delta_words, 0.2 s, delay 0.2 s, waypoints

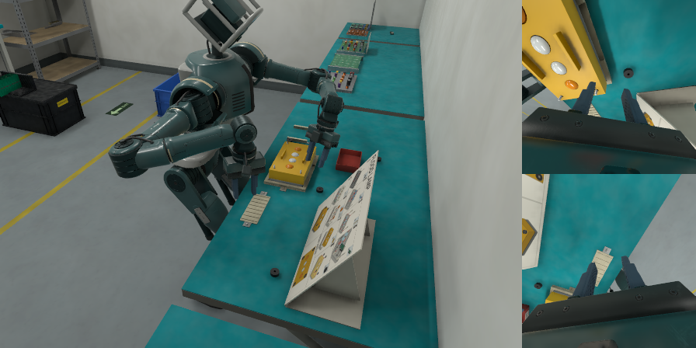R -38 672 868, 1 100 0, -94 1 -34, 44. L 205 721 1120, -22 96 -20, 68 0 -74, 48. Base. Camera 826, 1 57 82, 100 -2 0

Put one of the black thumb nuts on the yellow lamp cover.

R right 0 L right 25 down 36 near 40 tipnear 5 cw 13 tipleft 6 B500500500
